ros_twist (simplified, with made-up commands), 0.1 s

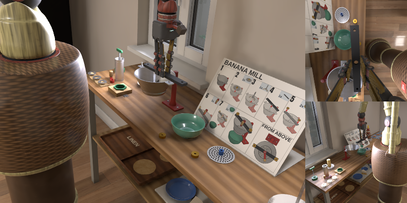R 430 -212 267, 0 -1 -100, -99 11 0, 25. Base. Camera -289 -886 665, 62 62 -48, 73 -69 5

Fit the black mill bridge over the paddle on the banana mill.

twist: {linear: {x: 0.063, y: 0.222, z: 0.020}, angular: {x: 0.02, y: 0.01, z: -0.04}}
gripper: {position: 0.001}
cmd_vel: {linear: {x: 0.000, y: 0.000}, angular: {z: 0.00}}
